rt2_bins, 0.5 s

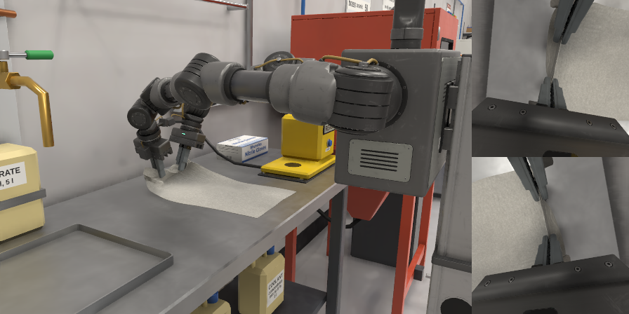R 723 -40 49, 9 34 -94, 100 -4 8, 3. L 727 50 49, 6 -34 -94, -100 4 -8, 3. Camera -139 979 405, 52 -82 -24, -85 -53 0

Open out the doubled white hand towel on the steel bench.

0 136 128 111 128 120 128 217 136 128 112 127 120 128 241
